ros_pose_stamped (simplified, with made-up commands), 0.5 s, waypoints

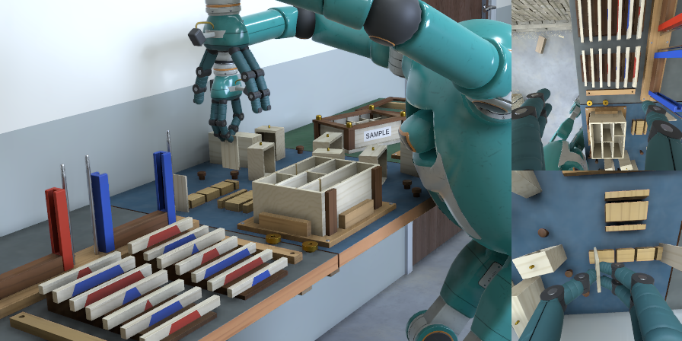R 524 -287 140, 0 1 -100, 72 70 1, 0, tips 0 -7 145, 12 10 146, -12 10 146. L 583 247 328, -1 0 -100, 63 -77 -1, 126, tips 0 75 145, 12 -74 147, -12 -74 147. Base. Camera 753 1672 598, -14 -95 -27, -99 16 -5
right_pose: {position: {x: 0.5240, y: -0.2869, z: 0.1399}, orientation: {x: -0.389, y: -0.921, z: -0.004, w: 0.000}}
right_gripper: {position: 0.0000}
right_thumb: {thumb_x: 0.0000, thumb_y: -0.0066, thumb_z: 0.1447}
right_index: {index_x: 0.0115, index_y: 0.0096, index_z: 0.1460}
right_middle: {middle_x: -0.0115, middle_y: 0.0097, middle_z: 0.1457}
left_pose: {position: {x: 0.5833, y: 0.2471, z: 0.3275}, orientation: {x: -0.942, y: -0.336, z: 0.002, w: 0.003}}
left_gripper: {position: 0.1261}
left_thumb: {thumb_x: 0.0000, thumb_y: 0.0751, thumb_z: 0.1454}
left_index: {index_x: 0.0115, index_y: -0.0740, index_z: 0.1466}
left_middle: {middle_x: -0.0115, middle_y: -0.0740, middle_z: 0.1466}
base: {forward: 0.0000, left: 0.0000, turn_left: 0.000}

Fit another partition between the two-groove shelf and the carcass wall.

right_pose: {position: {x: 0.4476, y: -0.1312, z: 0.1983}, orientation: {x: -0.384, y: -0.923, z: -0.009, w: -0.005}}
right_thumb: {thumb_x: 0.0000, thumb_y: 0.0130, thumb_z: 0.1335}
right_index: {index_x: 0.0115, index_y: -0.0052, index_z: 0.1395}
right_middle: {middle_x: -0.0115, middle_y: -0.0052, middle_z: 0.1389}
left_pose: {position: {x: 0.5834, y: 0.2471, z: 0.3278}, orientation: {x: -0.942, y: -0.336, z: 0.002, w: 0.003}}
base: {forward: -0.0001, left: 0.0001, turn_left: 0.000}
